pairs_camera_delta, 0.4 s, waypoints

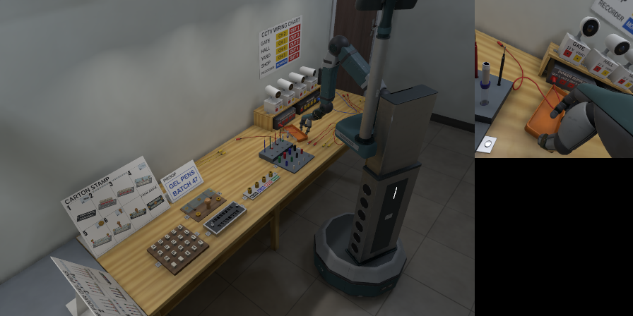R 412 -169 2150, -12 85 51, -45 -51 73, 20, tips 15 22 124, 15 71 125, 6 43 74. Base. Camera 1243, -6 -80 -59

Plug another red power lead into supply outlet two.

position x=+7 y=+46 z=+39 rotation rx=+0.4 ry=-0.1 rz=-0.8 grip=-1 thumb thumb_x=+0 thumb_y=-1 thumb_z=+0 index index_x=+0 index_y=+0 index_z=+0 middle middle_x=+0 middle_y=+0 middle_z=+0 | base forward=+0 left=+0 turn_left=+0.0
